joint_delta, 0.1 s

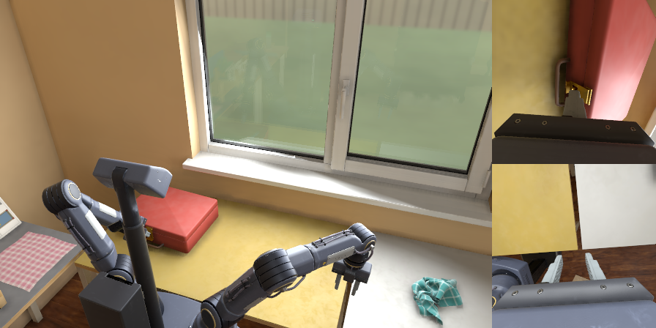R joints -65 -15 -99 84 -26 85 -36, 278 -541 203, 0 10 -100, 1 -100 -10, 44. L joints -55 -5 -83 139 3 0 49, 374 326 77, 62 -2 -79, 79 -3 62, 0. Torso joints 419. Base. Camera -674 -630 1245, 78 35 -52, 39 -92 -3

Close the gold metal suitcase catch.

L710511712494486531527500 B500500500
